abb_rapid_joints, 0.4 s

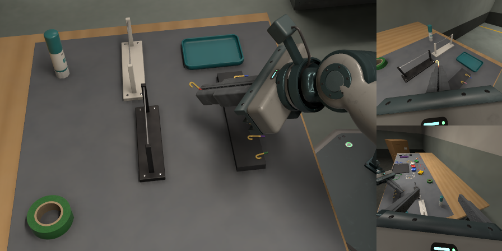R joints -13 58 61 120 -78 82 -14, 455 -529 264, 78 46 -43, 48 -87 -6, 128. L joints 77 18 -92 120 -131 41 43, 482 -202 72, 15 -81 -57, -96 -27 12, 2. Torso joints 603. Camera 867 205 647, -42 -50 -76, -74 67 -3
T_ROB_R: MoveAbsJ [-12.5,57.9,61.4,119.7,-77.5,82.4,-13.9], vmax, fine, tool0;
T_ROB_R: g_MoveTo 128.0;
T_ROB_L: MoveAbsJ [77.3,18.4,-91.8,119.8,-131.1,41.4,43.1], vmax, fine, tool0;
T_ROB_L: g_MoveTo 2.2;
Set_torso [603.2];

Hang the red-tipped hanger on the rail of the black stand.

T_ROB_R: MoveAbsJ [-12.5,57.9,61.5,119.6,-77.4,82.5,-13.9], vmax, fine, tool0;
T_ROB_L: MoveAbsJ [88.7,16.3,-112.8,105.5,-108.3,0.4,15.8], vmax, fine, tool0;
T_ROB_L: g_MoveTo 5.5;
